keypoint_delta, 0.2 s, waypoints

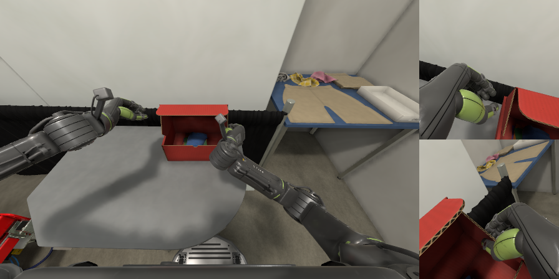R 73 411 437, -32 48 82, 93 1 36, 0, tips 16 42 122, 20 56 124, 4 56 124, -12 52 121, -28 61 109. L -239 309 402, 51 67 54, 56 22 -80, 11, tips 15 -34 124, 21 -60 125, 4 -60 125, -12 -60 122, -28 -61 109. Base. Head 0 48. Camera 1361, 0 74 67, 100 0 0

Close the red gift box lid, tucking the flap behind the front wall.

R501501501500501499500501499t499514494i499492497m500498499r499499500l500499501 L501477514493510489509513477t500495498i500503498m500501500r500500500l500500500 B500500500
